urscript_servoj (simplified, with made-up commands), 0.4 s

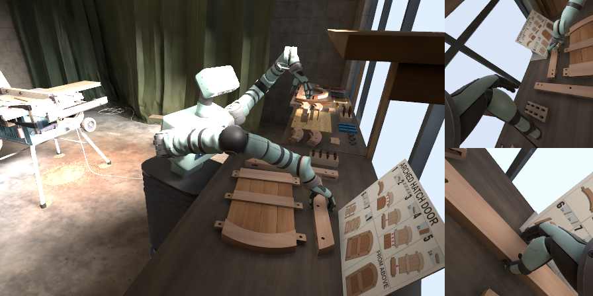R joints 125 31 -117 76 98 -40 70, 660 22 19, 0 0 -100, 93 37 0, 42, tips 13 12 104, 18 67 105, 4 67 105. L joints 119 116 -55 106 155 -116 50, 397 391 347, 0 0 -100, -96 29 0, 81, tips 13 10 103, 18 -89 104, 3 -90 105. Torso joints 130. Base. Camera 802 -842 641, -52 74 -43, 82 58 1
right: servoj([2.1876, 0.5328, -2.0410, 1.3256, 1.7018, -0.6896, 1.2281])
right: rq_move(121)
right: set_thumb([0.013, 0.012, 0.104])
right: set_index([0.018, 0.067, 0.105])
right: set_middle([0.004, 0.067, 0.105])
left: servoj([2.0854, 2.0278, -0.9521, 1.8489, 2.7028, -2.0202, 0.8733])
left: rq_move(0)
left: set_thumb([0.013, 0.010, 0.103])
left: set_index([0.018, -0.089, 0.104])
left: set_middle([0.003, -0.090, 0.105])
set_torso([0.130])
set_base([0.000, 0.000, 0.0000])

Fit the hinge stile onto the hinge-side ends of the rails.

right: servoj([2.2206, 0.5397, -2.0490, 1.3318, 1.7481, -0.6959, 1.2046])
right: rq_move(169)
right: set_thumb([0.015, 0.042, 0.096])
right: set_index([0.017, 0.047, 0.101])
right: set_middle([0.004, 0.056, 0.103])
left: servoj([2.0870, 2.0280, -0.9491, 1.8478, 2.7062, -2.0250, 0.8765])
set_base([0.000, 0.000, -0.0002])
